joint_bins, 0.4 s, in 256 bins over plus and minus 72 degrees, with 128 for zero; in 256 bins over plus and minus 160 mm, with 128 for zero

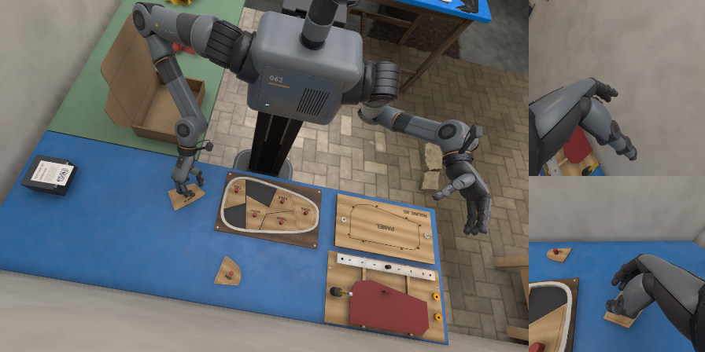R joints -46 70 -18 136 -20 -35 119, 351 -270 98, 24 42 -88, 86 -50 -1, 29, tips 17 24 124, 26 70 125, 6 70 124, -13 40 67. L joints -27 20 60 136 -102 52 -117, 393 426 460, 85 -52 -11, -52 -85 2, 96, tips 17 13 122, 29 -106 123, 6 -107 125, -18 -107 121. Torso joints 770. Base. Camera 625 -86 992, -39 6 -92, -16 98 13

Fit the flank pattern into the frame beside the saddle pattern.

125 116 133 116 125 129 134 78 128 128 128 128 128 128 128 128 128 128 128 128 128 128 128 128 128 128 128 255 128 128 128 128 128 128 128 128 128 128 128 128 128 128 128 128
